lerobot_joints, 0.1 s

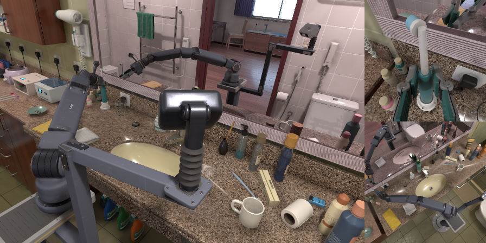R joints -38 69 24 36 -73 29 -121, 714 520 1074, 78 40 -48, 46 -89 0, 22. Camera -128 -589 1594, 74 46 -49, 56 -82 6
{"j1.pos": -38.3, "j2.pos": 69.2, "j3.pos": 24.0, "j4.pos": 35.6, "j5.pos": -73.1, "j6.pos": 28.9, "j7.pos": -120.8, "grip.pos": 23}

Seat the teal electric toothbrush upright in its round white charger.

{"j1.pos": -38.4, "j2.pos": 69.4, "j3.pos": 23.4, "j4.pos": 35.9, "j5.pos": -73.6, "j6.pos": 28.4, "j7.pos": -119.8, "grip.pos": 1}
